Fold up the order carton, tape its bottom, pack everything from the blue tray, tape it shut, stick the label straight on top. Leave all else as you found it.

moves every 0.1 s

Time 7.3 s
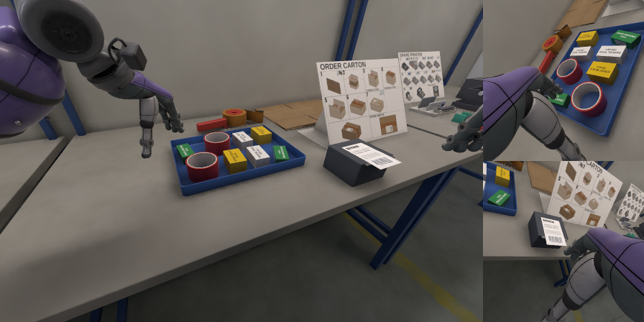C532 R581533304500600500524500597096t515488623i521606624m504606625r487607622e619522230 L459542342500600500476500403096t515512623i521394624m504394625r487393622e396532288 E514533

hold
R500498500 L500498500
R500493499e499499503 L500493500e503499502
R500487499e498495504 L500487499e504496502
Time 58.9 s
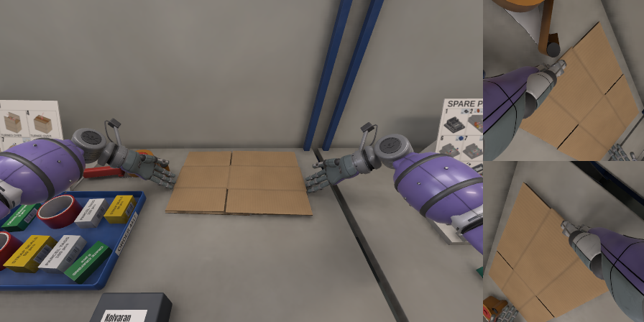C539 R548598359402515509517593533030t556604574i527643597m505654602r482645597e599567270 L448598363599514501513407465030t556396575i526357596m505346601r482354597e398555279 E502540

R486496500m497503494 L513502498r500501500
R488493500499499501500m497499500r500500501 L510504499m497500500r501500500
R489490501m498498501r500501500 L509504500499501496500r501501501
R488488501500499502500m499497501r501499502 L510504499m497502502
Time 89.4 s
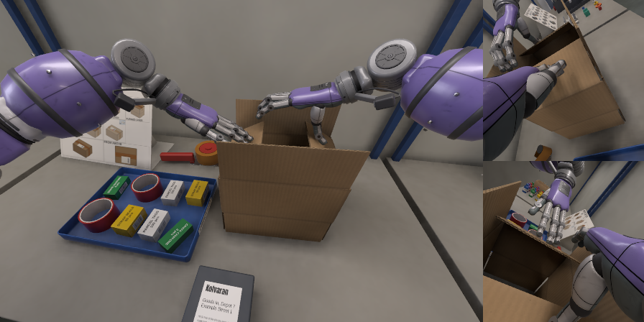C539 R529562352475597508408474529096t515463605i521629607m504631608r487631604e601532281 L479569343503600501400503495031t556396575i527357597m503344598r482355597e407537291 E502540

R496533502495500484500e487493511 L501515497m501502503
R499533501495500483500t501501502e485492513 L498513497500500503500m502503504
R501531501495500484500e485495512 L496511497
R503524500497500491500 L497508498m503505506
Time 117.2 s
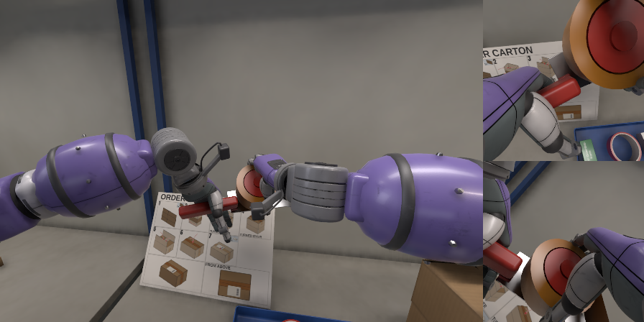C514 R511543360492574566474434571096t517487622i522611620m504606626r487602621e590525278 L491564347541589478508473404070t515495624i521411625m504411625r488410622e410533295 E508514

L500500500
hold
Lt501498500i500507500m500508500r500507500
Li500514501m500513501r499516500
Li502513501m499512501r497515501
Li502519497m500518495r499519497
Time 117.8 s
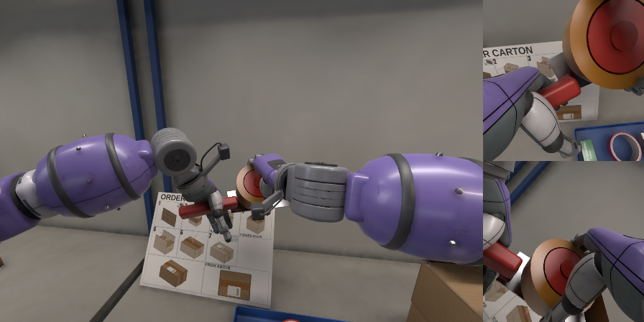C514 R511543360492574566474434571096t517487622i522611620m504606626r487602621e590525278 L491564347541589478508472404056t515494624i522423626m504422626r487424622e410533295 E508514

Li501519496m501518494r501518495
Li499518495m501517493r502517494
Li498517493m501516491r502516492
Li498517491m501515490r502515491
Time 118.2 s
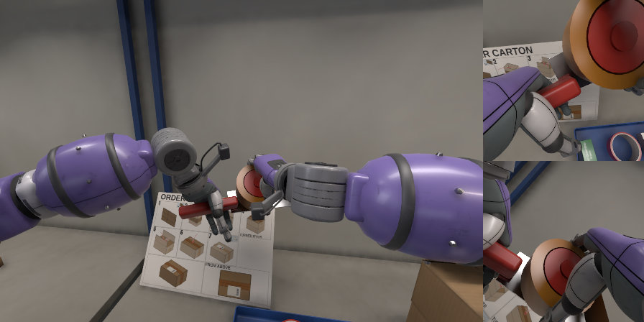C514 R511543360492574566474434571096t517487622i522611620m504606626r487602621e590525278 L491564347541589478508472404033t516493624i522447620m505445617r488446615e410533295 E508514

Li498516490m500514489r502514490
Li498514489m500513488r501513489
Li499513488m500511487r502512488
Li499512487m501510487r501511487
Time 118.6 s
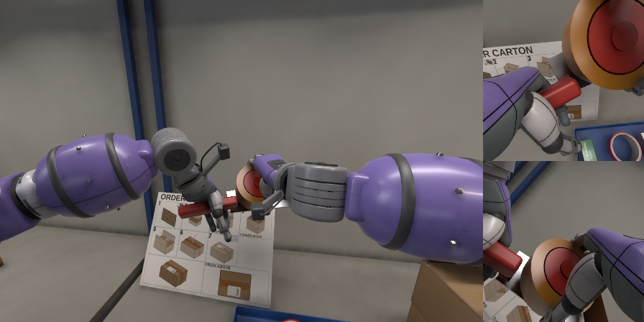C514 R511543360492574566474434570096t517487622i522611620m505606626r487602621e590525278 L491564347541589478508472404014t516493624i519467606m505463601r490464600e410533295 E508514

Li499511486m500509486r501509487
Lt502480500i500502494m500502492r500502493
Lt502474500i501495503m500503489r501505488
Lt502473500i500495500m500502491r501504488
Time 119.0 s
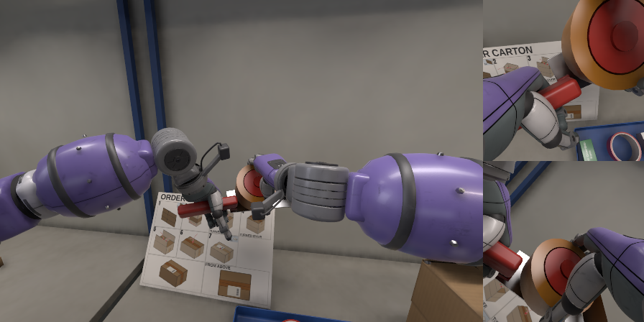C514 R511543360491574566474434570096t517487622i522611620m505606626r487602621e590525278 L491564347541589478508472404000t517478625i519472596m505469587r491472586e410533295 E508514

Lt501472496i499497498m500501491r501503489
Li498500495m500499493r500500493
Li497504491m500499493r500498494
Lt501482495i497508487m500499493r500498495
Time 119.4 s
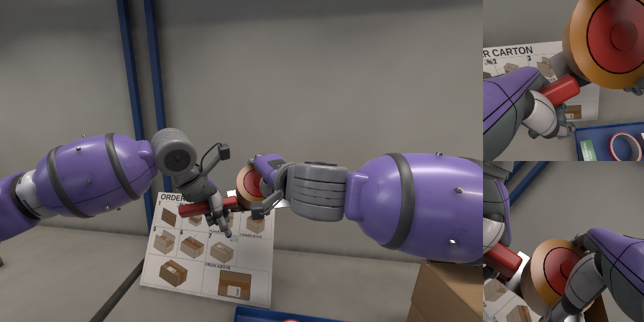C514 R511543360492574566474434571096t518487622i522611620m504606626r487602621e590525278 L491564347541589478509473404000t516467625i519465597m505468579r492474574e410533295 E508514

Lm501499493r499497495
Lm501499493r499497495
hold
hold
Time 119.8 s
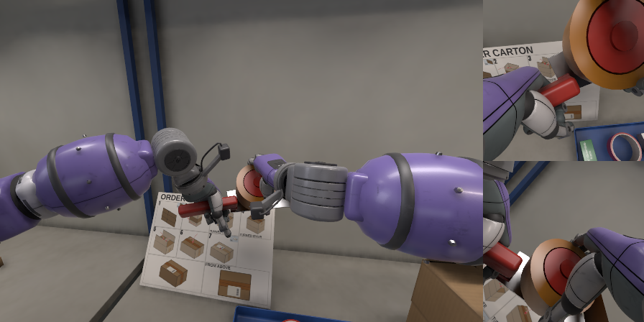C514 R511543360492574566474434571096t518486622i522611620m504606626r487602621e590525278 L491564347541589478509473404000t515466624i518465595m506466574r491471567e410533295 E508514

Lm500498494r500497496
Lr500497496
Lm500497495
Lm500497496
Lm500497496
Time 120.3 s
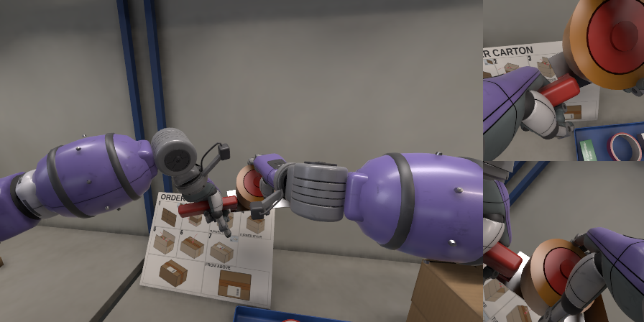C514 R511543360492574566475434571096t518486622i522611620m504606626r487602621e590525278 L491564347541589478509473404000t515466624i518465594m505463568r491468563e410533295 E508514

Lm499497495
Rt495530503i499466506m502472500
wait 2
R500500500t497517503i499483505m501486501
Rt501500500i499500500m500499500
Rt500499500i499500500m500501500r500501500
Rt499499500i500499500m500501499r500502500
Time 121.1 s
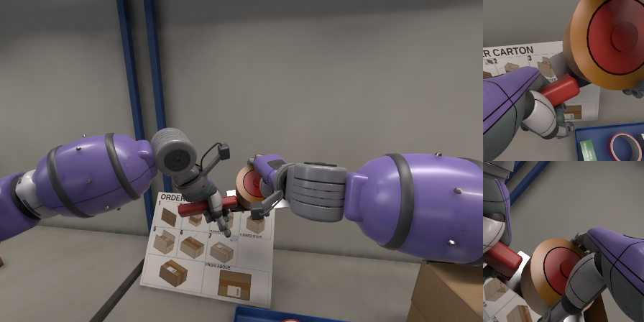C514 R511543360492574566474434571096t520483621i521614619m504608625r487602621e590525278 L490564347541589478509472404000t515466624i518465594m505463568r491468563e410533295 E508514

Rt499500500i500500499m500501498r500503500
Rt499501500i500502498m500502498r500504500
Rt499496497i500511493m500508495r500512495
Rt497490493i500515490m500513492r500517491
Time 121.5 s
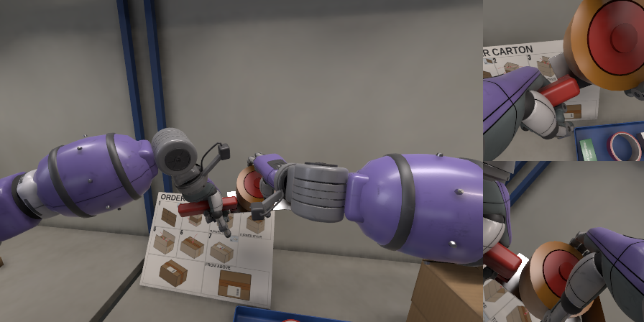C514 R511543360492574567474434570096t519480620i521617616m504611622r487609620e590526278 L491564347541589478509472405000t515466624i518465594m505464567r491468563e410533295 E508514

Rt498484488m500513491r500512492
Rt495489491i500506495r500509493
Rt498498497r500505496
Rt499503502
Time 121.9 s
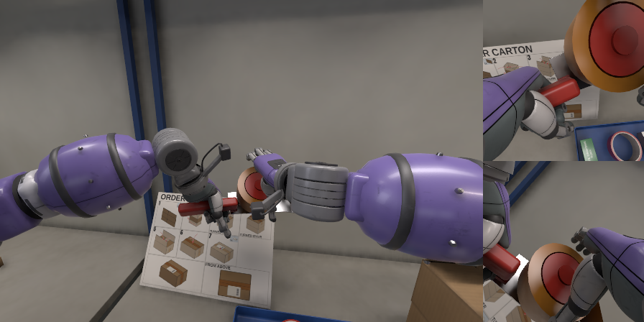C514 R511543360492574566474434570096t514466609i522629607m504624614r487623610e590525278 L491564347540589477509472404000t515466624i518465594m505464567r491468563e410533295 E508514

Ri500499501
Ri500498502
Rt500501501i500497503
Ri500496504
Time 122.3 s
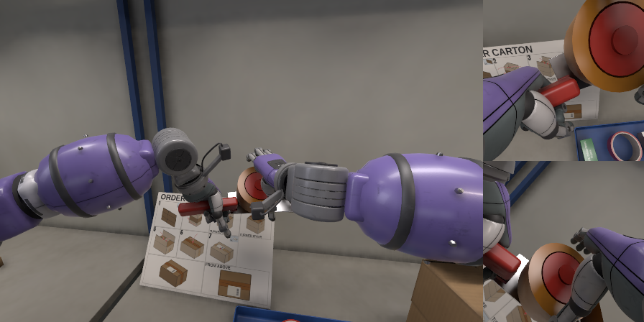C514 R511543360492574566474434571096t515469612i521627610m504624613r487625610e590525278 L491564347540589478509472404000t515466624i518465594m505464567r491468563e410533295 E508514

hold
hold
hold
R501491492
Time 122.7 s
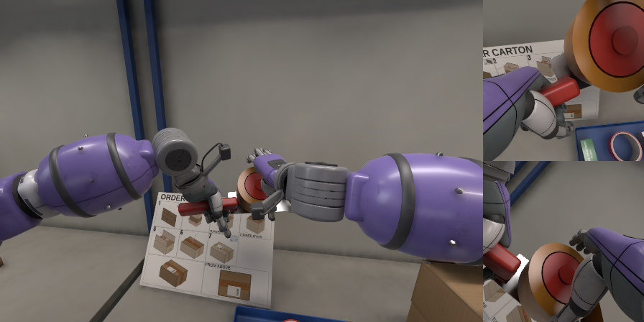C514 R511543360492574566474434571096t515469612i521624612m504624614r487625610e590525278 L491564347540589478509472404000t515466624i518465594m505464567r491468563e410533295 E508514

R502482483
R504477479
R506478479
R513479480
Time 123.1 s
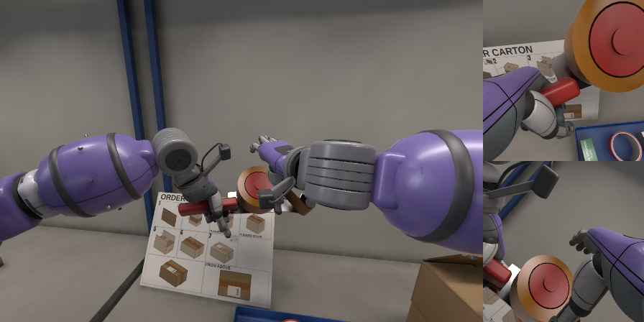C514 R513534351492574567474434570096t515469612i521624612m504624613r487625610e593521274 L491564347540589478509472404000t515466624i518465594m505464567r491468563e410533295 E508514

R522482481
R532482480
R538483479e528495467
R540483479e529497463
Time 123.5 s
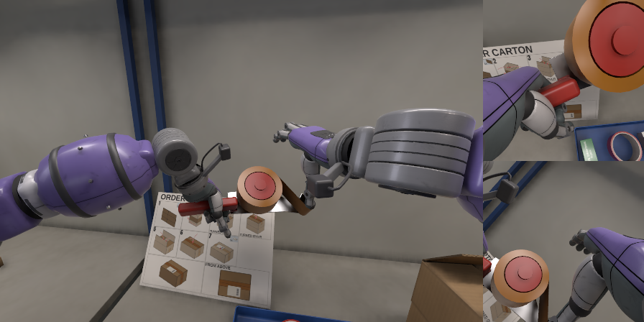C514 R527526342492574567474434570096t515469612i521624612m504624613r487625610e604519263 L491564347540589478509472404000t515466624i518465594m505464568r491468563e410533295 E508514

R537485481e525500465
R524491488
hold
hold
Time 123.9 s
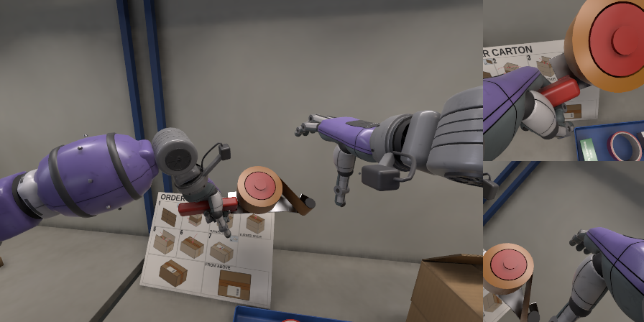C514 R535523338491574566474434570096t515469612i521624612m504624613r487625610e611519253 L491564347540589478509472404000t515466624i518465594m505464568r491468563e410533295 E508514

hold
R500499500 Lm501496496r499496497
Lm502496496
Lm502496496r499496497
Lm502496496r500496496
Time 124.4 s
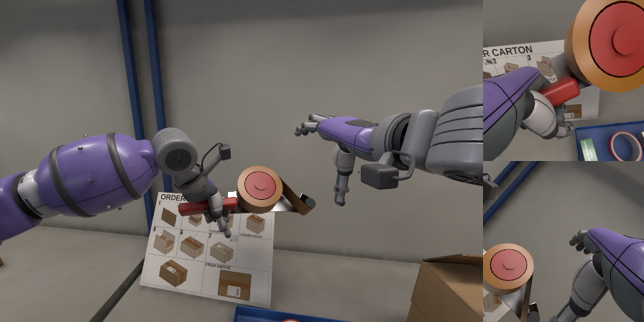C514 R535523338492574566474434571096t515469612i521624612m504624613r487625610e611519253 L491564347540589478509472404000t515466624i518465594m506463568r490465562e410533295 E508514

Lm501497495r500497495
Lr501497494
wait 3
Lm499496496r499496497
Lm498496496
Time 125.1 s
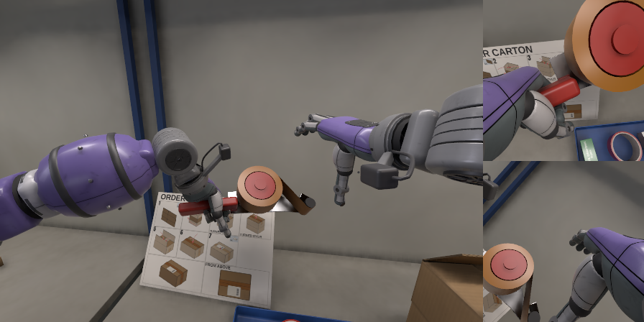C514 R535523338492574566474434571096t515469612i521624612m504624613r487625610e611519253 L491564347540589478509472404000t515466624i518465594m506463567r491465561e410533295 E508514

L500497500m498496496r498496497
Lr499497496
Lm500497495r500497495
Lm502497494r501497494
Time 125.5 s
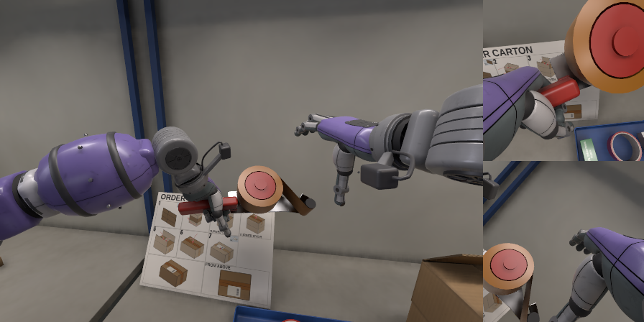C514 R535523338492574566474434571096t515469612i521624612m504624613r487625610e611519253 L491563347540589478509472404000t515466624i518465594m504463568r490465562e410533295 E508514

hold
Rt501500500
Rt518512506i500503498m500502500 Lm500496497r500497497
Rt547538506i502509494m500508499r499504499 Lr500496496
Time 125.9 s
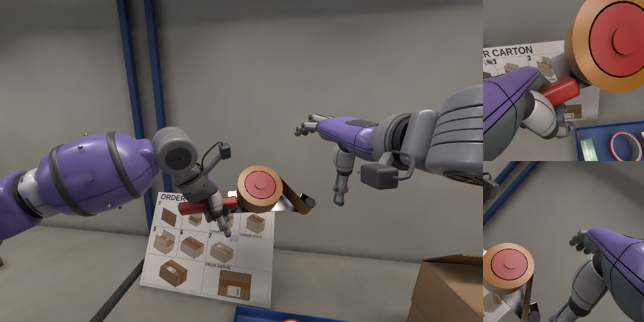C514 R535523338492574566474434571096t520472614i521625612m504625613r487625610e611519253 L491563347540589478509472404000t515466624i518465594m505463567r490465561e410533295 E508514

Rt562569492i504513491m501520495r498510496 Lm500496496
Rt546590471i504513490m501524490r496516491
Rt503592459i503510490m501515493r496515490 Lm501497495r500497495
Rt475567466 Lm501497494r500497494
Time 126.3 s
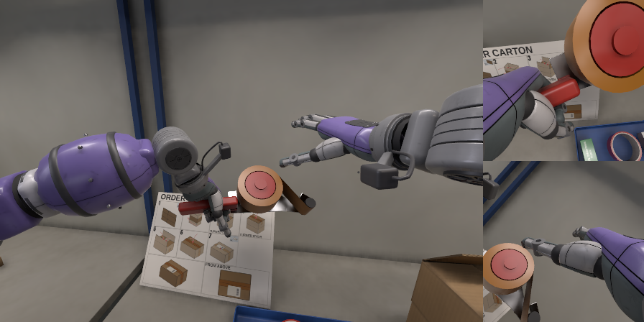C514 R535523338492574566474434571062t585569590i526641600m504650605r483642601e611519253 L491563347540589478509472404000t515466624i518465594m505463568r490465562e410533295 E508514

Rt472534484i501503497m500503498r499503497
Rt488510495m500503497r500501498
Rt493504499 L500496500
Rr500500499 L499480499501499498500
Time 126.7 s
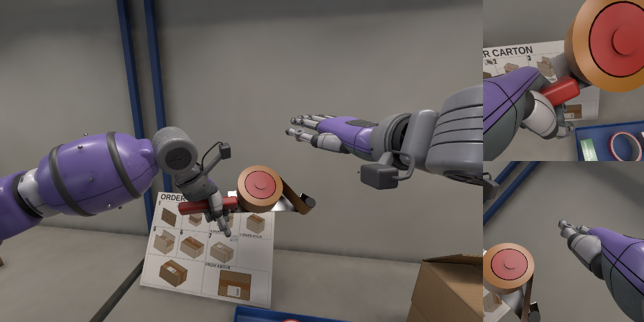C514 R535523338492574566474434571031t559602574i527644597m505653602r482645597e611519253 L491563347540589478509472404000t515466624i518465594m506463567r490465561e411533295 E508514

Rt496502500 L499465499502499498500
Rr500500501 L499471499
L500488500
hold
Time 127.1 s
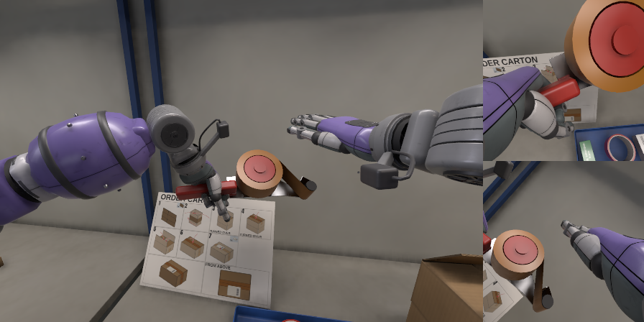C513 R535523338492574566474434571029t556604574i527644597m505653602r482646597e611519253 L490553347541589479509473404000t515466624i518465594m506463567r490465561e411529295 E508514

hold
L499499500501500498500
hold
hold
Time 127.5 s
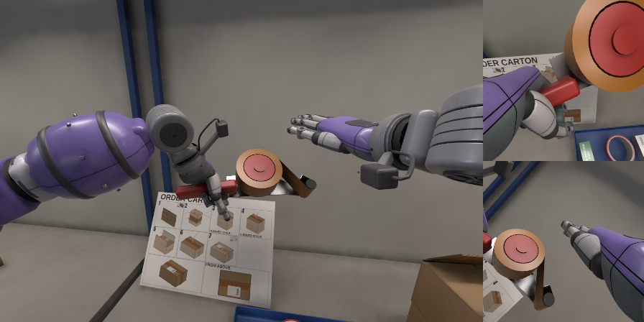C514 R535523338492574566474434571029t555604574i527644597m505653602r482645598e611519253 L490553347542588479509473404000t515466624i518465594m506463567r490465561e411529295 E508514

B500498500
B499495499
B499493499
B499491498
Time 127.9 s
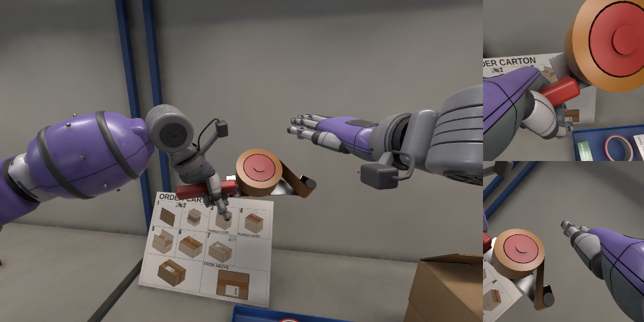C514 R535523338492574566474434571029t555604574i527644597m505653602r482645598e611519253 L490553347542588479509473404000t515466624i518465594m506463567r490465561e411529295 E508514

B498489498
B498486497
L501498499 B497484497
B497482497
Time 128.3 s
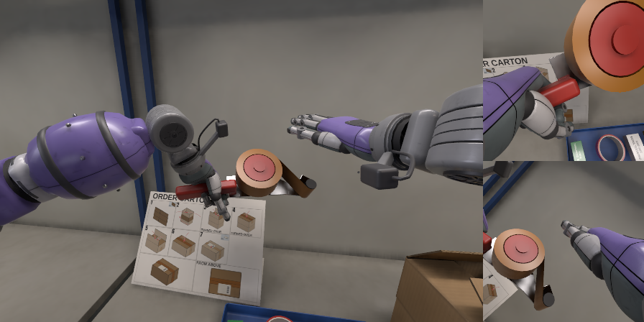C514 R535523338492574566474434571029t555604574i527644597m505653602r482645598e611519253 L490553347542588479509473404000t515466624i518465594m506463567r490465561e411529295 E508514

B497481497
L499499500 B497478496
B496476495
B496475495
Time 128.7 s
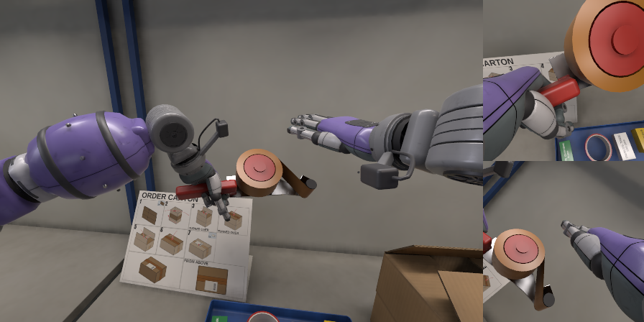C514 R535523338492574566474434571029t555604574i527644597m505653602r482645598e611519253 L491553347542588479509473404000t515466624i518465594m506463567r490465561e411529295 E508514

B496473495
B496471495
B495469494
B495467494
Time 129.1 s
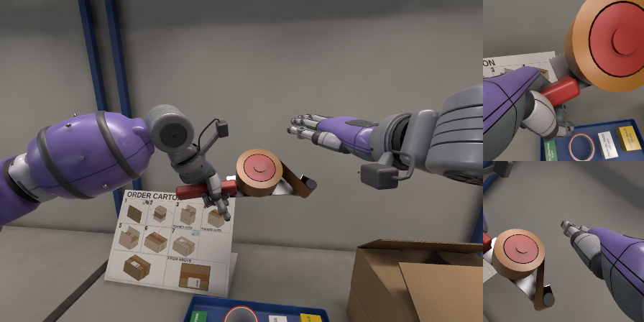C514 R535523338492574566474434571029t555604574i527644597m505653602r482645598e611519253 L491553347542588479509473404000t515466624i518465594m506463567r490465561e411529295 E508514

B495466494
B495466494
B494464493
B494463493
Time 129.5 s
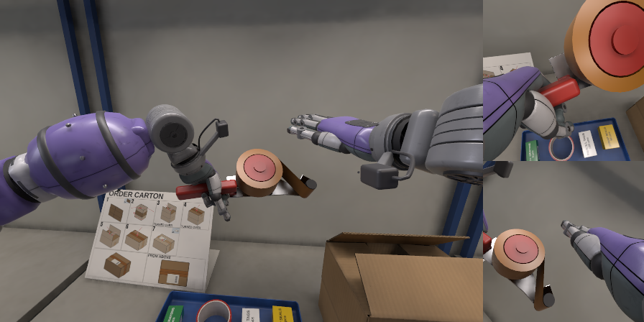C514 R535523338492574566474434571029t555604574i527644597m505653602r482645598e611519253 L491553347542588479509473404000t515466624i518465594m506463567r490465561e411529295 E508514

B494462493
B494462493
B494461493
B494460493
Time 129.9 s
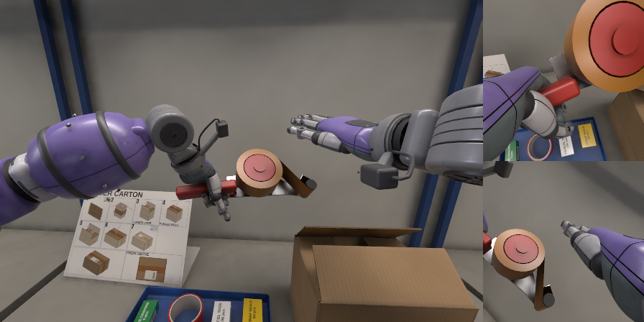C514 R535523338492574566474434571029t555604574i527644597m505653602r482645598e611519253 L491553347542588479509473404000t515466624i518465594m506463567r490465561e411529295 E508514

B493460492
B493459492
B494459492
B494460493
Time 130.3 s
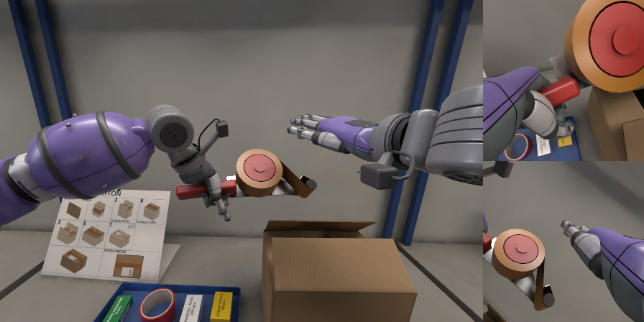C513 R535523338492574566474434571029t555604574i527644597m505653602r482645598e611519253 L490553347542588479509473404000t515466624i518465594m506463567r490465561e411529295 E508514

B494460493
B493460493
B493460492
B494460492
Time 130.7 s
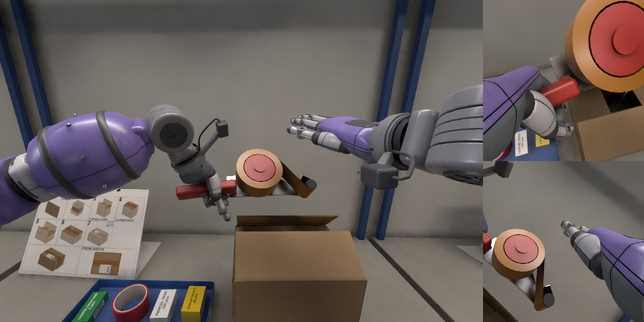C514 R535523338492574566474434571029t555604574i527644597m505653602r482645598e611519253 L490553347542588479509473404000t515466624i518465594m506463567r490465561e411529295 E508514

B494461493
B494462493
B494462493
B494463493
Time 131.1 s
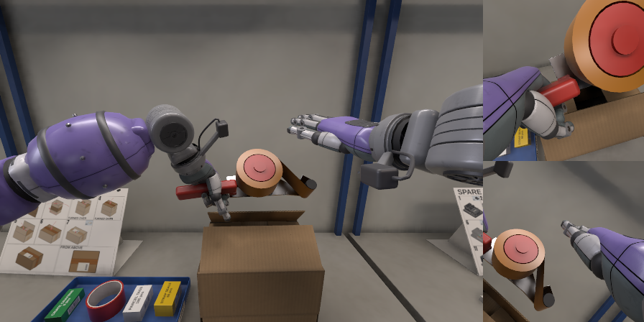C514 R535523338492574566474434571029t555604574i527644597m505653602r482645598e611519253 L491553347542588479509473404000t515466624i518465594m506463567r490465561e411529295 E508514

B495465494
B495466494
B495467494
B495469494
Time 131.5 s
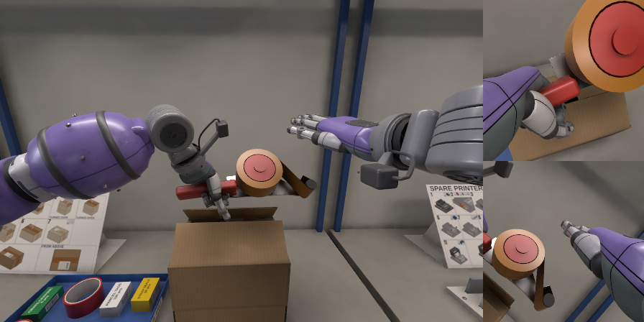C514 R535523338492574566474434571029t555604574i527644597m505653602r482645598e611519253 L490553347542588479509473404000t515466624i518465594m506463567r490465561e411529295 E508514

B495470494
B495472495
B496473495
B497476496
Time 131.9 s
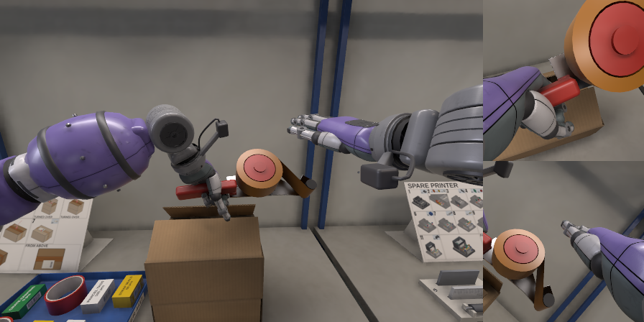C513 R535523338492574566474434571029t555604574i527644597m505653602r482645598e611519253 L490553347542588479509473404000t515466624i518465594m506463567r490465561e411529295 E508514

B497477496
B497480496
B497482496
B497484497
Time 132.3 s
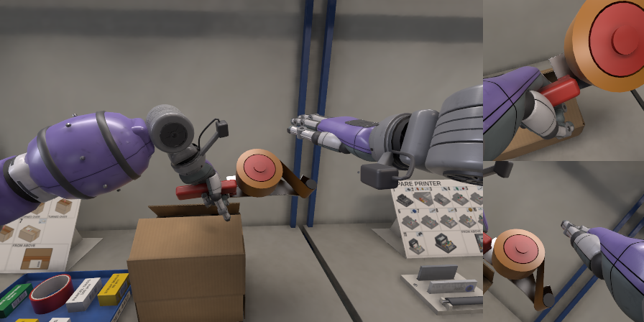C514 R535523338492574566474434571029t555604574i527644597m505653602r482645598e611519253 L490553347542588479509473404000t515466624i518465594m506463567r490465561e411529295 E508514

B497485498
B498487498
B499490498
B499493498
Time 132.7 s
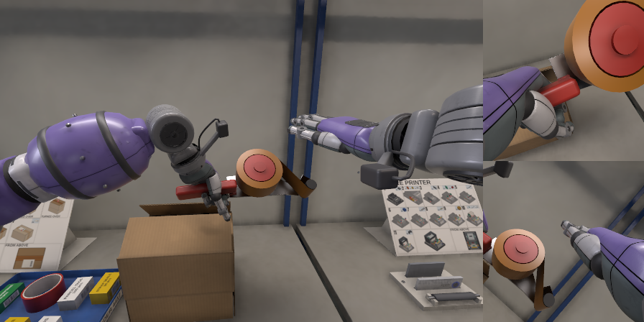C513 R535523338491574566474434571029t555604574i527644597m505653602r482645598e610519253 L490553347542588479509473404000t515466624i518465594m506463567r490465561e411529295 E508514

B499495499
hold
hold
hold
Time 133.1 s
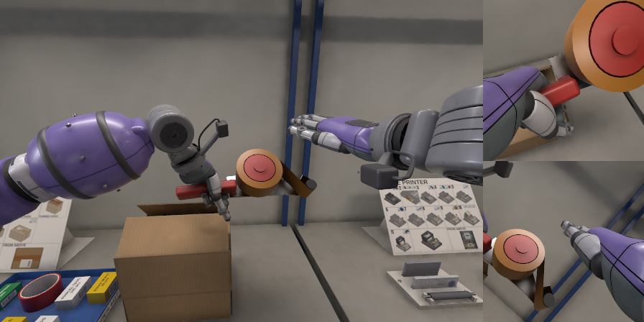C513 R535523338492574566474434571029t555604574i527644597m505653602r482645598e611519253 L490553347542588479509473404000t515466624i518465594m506463567r490465561e411529295 E508514

R479502484501498497500 L500476512507505506500
R458504469501496495500 L503454524513510514500
R447504476501494495500e475482525 L505447527515512518500
R444506491500494496500e466483533 L503456526515511519500
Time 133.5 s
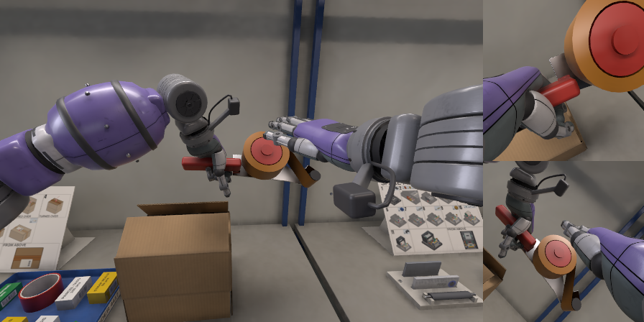C513 R521524330492574567467435568029t555604574i527644597m505653602r482645598e605515259 L491540355524596488501487401000t515466624i518465594m506463567r490465561e421520298 E508514

R441515494499494497500e461488536 L502461528515512520500
R444525492498494498500e462496534 L502468527514511521500
R447529498497495499500e460503534 L503472525513510522500
R448529508495495500500e457508533 L504474523513510523500
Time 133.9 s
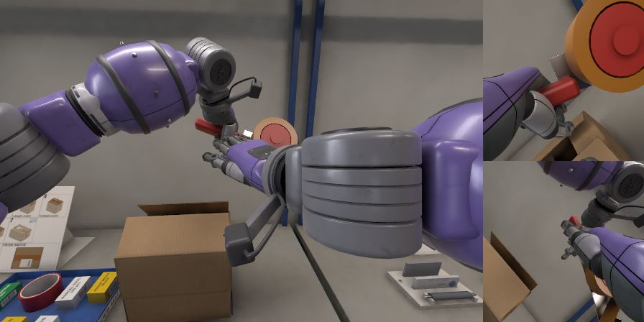C514 R496533328489576564459438567029t555604574i527644597m505653602r482645598e588512275 L490525367491599506485504401000t515466624i518465594m506463567r490465561e436509299 E508514

R451532518494496501500e458514530 L502479521512509523500
R454534524493496502500e460519526 L502480520511509523500
R459535529492497503500e466521521 L503483518510508524500
R463537534491497503500e466522518 L504487516509507525500
